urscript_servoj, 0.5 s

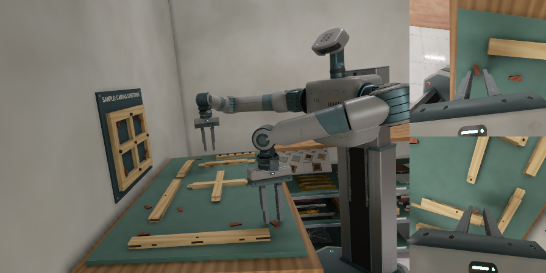R joints 85 72 -73 112 93 -101 -26, 509 -450 974, 0 0 -100, 92 -40 0, 33. L joints 96 37 -106 90 -85 78 -57, 661 228 875, 0 0 -100, 94 -33 0, 33. Torso joints 657. Base. Camera 1216 934 1314, -44 -88 -17, -88 46 -12
servoj([1.4761, 1.2584, -1.2767, 1.9609, 1.6176, -1.7665, -0.4575]) # right
rq_move(189) # right
servoj([1.6823, 0.6392, -1.8483, 1.5787, -1.4849, 1.3623, -0.9901]) # left
rq_move(189) # left
set_torso([0.657])
set_base([0.000, 0.000, 0.0000])

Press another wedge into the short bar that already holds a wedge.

servoj([1.6660, 0.6392, -1.8524, 1.5770, -1.4990, 1.3470, -0.9934]) # left
set_base([0.000, 0.000, 0.0001])
